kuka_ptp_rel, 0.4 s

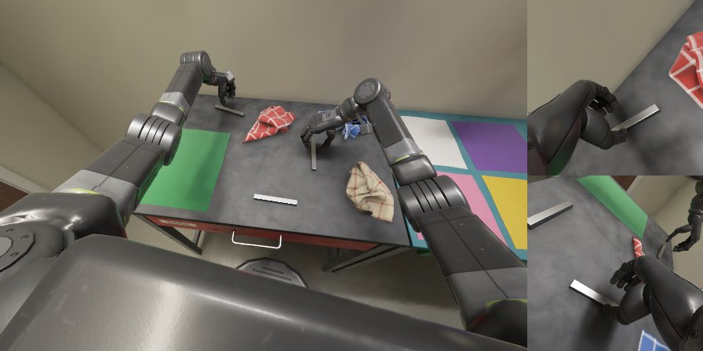R joints 57 10 -39 53 73 -87 -72, 546 -52 903, 0 0 -100, -13 99 0, 38, tips 15 21 124, 21 73 126, 4 73 125, -12 74 122, -28 76 109. L joints 61 19 -19 35 37 -58 -18, 699 322 907, 0 0 -100, -98 17 0, 38, tips 15 -21 124, 21 -73 125, 4 -73 125, -12 -74 122, -28 -76 109. Torso joints 357. Base. Head 14 58. Camera 64 17 1434, 51 13 -85, 24 -97 0

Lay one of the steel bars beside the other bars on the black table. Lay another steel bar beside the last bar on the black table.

R: PTP_REL {A1 -1.50, A2 -2.06, A3 6.21, A4 1.19, A5 -5.70, A6 -3.28, A7 -0.34}
L: PTP_REL {A1 -0.82, A2 -1.08, A3 5.35, A4 2.45, A5 -4.44, A6 -2.36, A7 -0.73}
SET_torso({t1 -17.9})
